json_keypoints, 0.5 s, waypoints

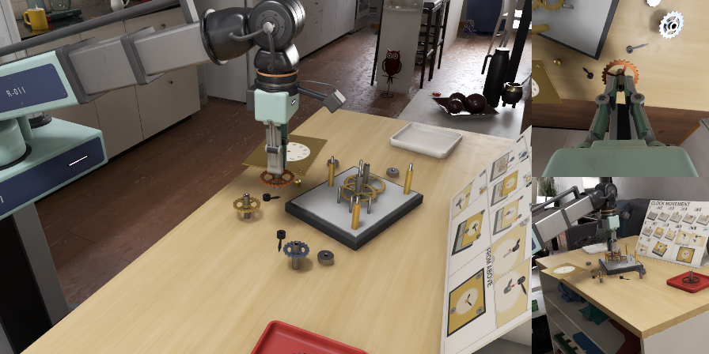R 678 140 138, 0 0 -100, 18 -98 0, 11. Base. Camera 996 -444 489, -44 75 -50, 87 50 -1
{"arm": {"points": [678.3, 140.8, 257.6, 675.5, 155.5, 137.5, 680.9, 125.2, 137.6]}, "base": [0.0, 0.0, 0.000]}

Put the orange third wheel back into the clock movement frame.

{"arm": {"points": [755.4, 232.6, 289.9, 753.8, 242.5, 169.9, 757.3, 222.9, 169.9]}, "base": [0.0, -0.2, 0.000]}
